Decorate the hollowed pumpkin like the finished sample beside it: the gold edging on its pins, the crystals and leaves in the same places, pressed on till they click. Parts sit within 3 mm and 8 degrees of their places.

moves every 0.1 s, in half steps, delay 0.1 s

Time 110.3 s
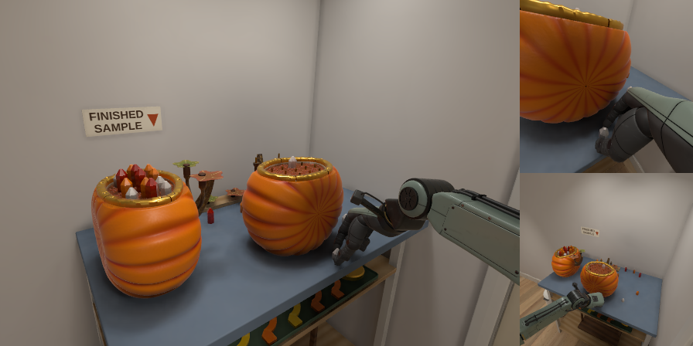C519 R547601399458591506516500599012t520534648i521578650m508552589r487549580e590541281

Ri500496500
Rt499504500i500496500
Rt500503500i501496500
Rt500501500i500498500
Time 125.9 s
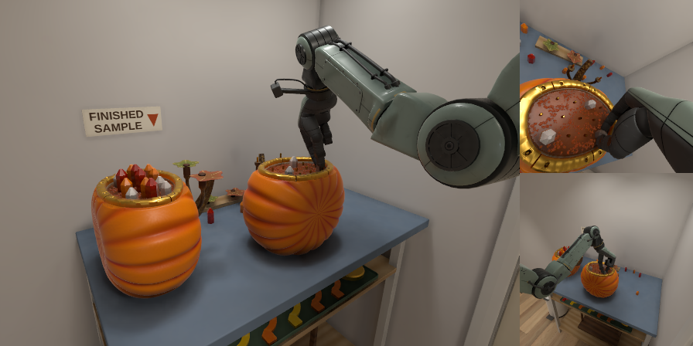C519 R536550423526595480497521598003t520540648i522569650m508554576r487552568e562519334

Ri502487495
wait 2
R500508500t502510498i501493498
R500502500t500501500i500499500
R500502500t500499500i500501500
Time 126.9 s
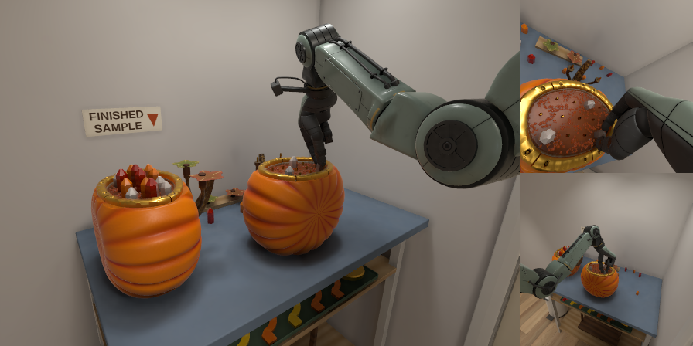C519 R536550423526594480497522598006t519537649i522570650m508555576r487552568e562519335

R536470505t500499500i499505500m500498505r500498506
R528490503m500498509
Rm500499505r500499507
R500500500m500498505r500499506
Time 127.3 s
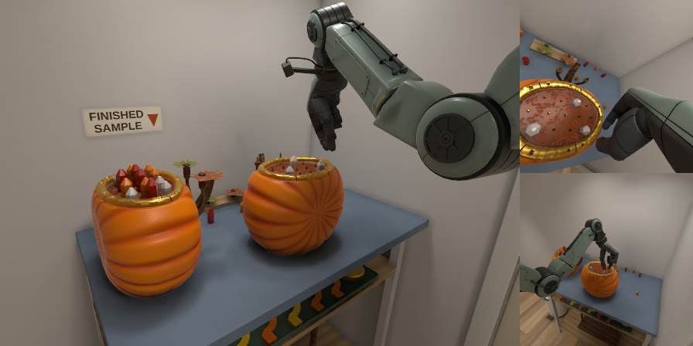C519 R541540424526595480497521598009t519536649i521575650m508553581r487550572e563518337

Rm500499504r500499505
Rm500499504r500499503
hold
Rm499501502 B502500500
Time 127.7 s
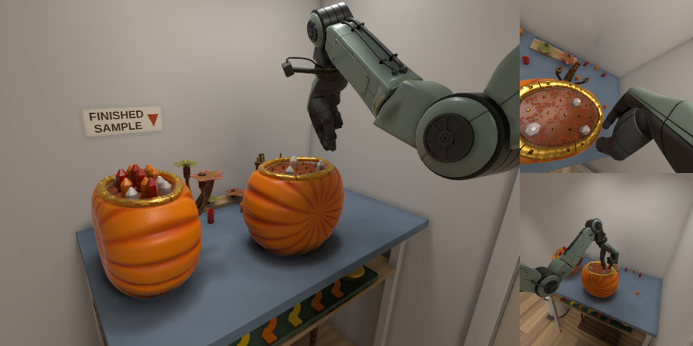C519 R541540424526595480497521598008t519536649i521575650m508551587r487549579e563518337

Rr500500501 B509500500
Rm500501502 B520500500
B530500501
B539500501
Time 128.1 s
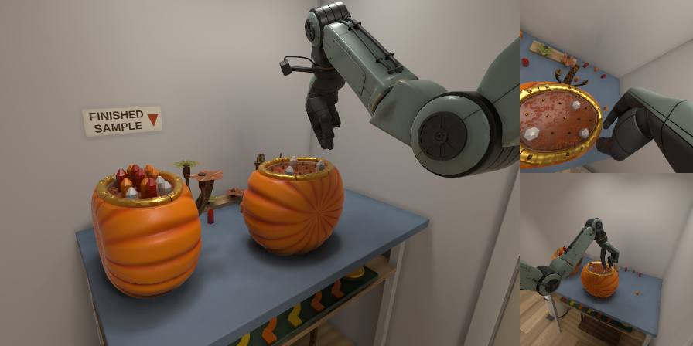C519 R540540425526595480497521598009t519536649i521575650m508552588r487548580e560518340

B546500501
B552500501
B555500501
B558500501
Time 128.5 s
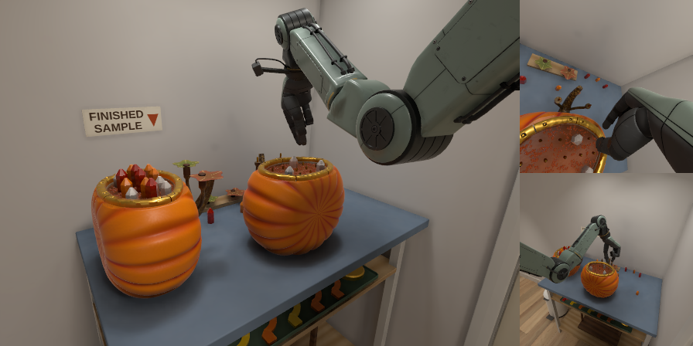C519 R523540440526595480496521598009t519536649i521575650m508552589r487548580e546518353

B559500502
B557500502
B553500501
B549500501
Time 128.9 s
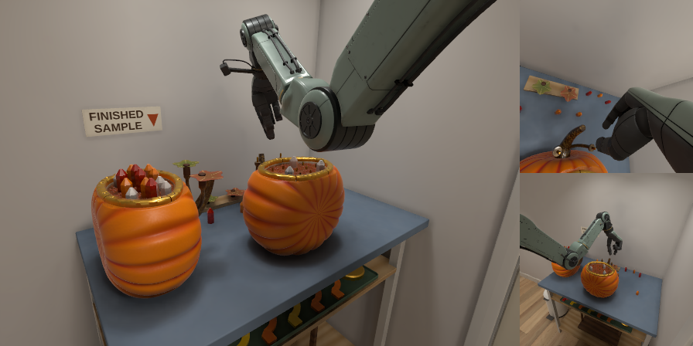C519 R503540458526594480496521598009t519536649i521575650m508552589r487548580e527518370

B542500501
B533500501
B524500501
B515500500
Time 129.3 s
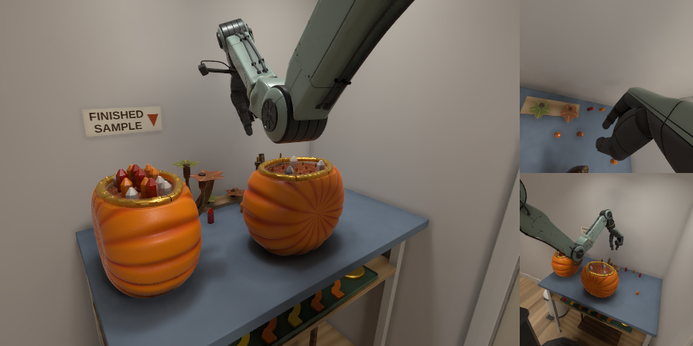C519 R489541470526594480496522598009t519536649i521575650m508552589r487548580e513518383

hold
hold
R505526491502506501500 B500500500
R503558486506512501500
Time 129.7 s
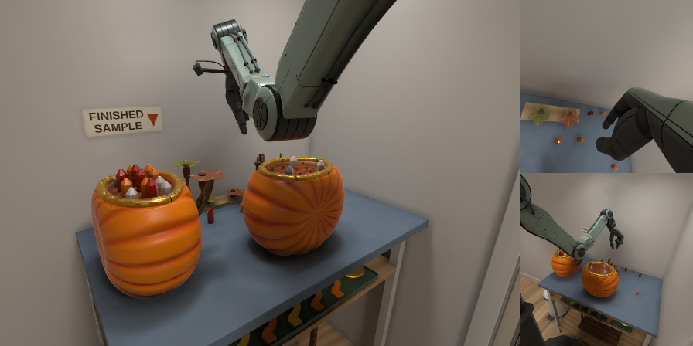C519 R486540473526594480496522598009t519536649i521575650m508552589r487548580e510518386

R501588480511520501500
R501604476515530501500
R503608472517534502500
R503602472518534500500
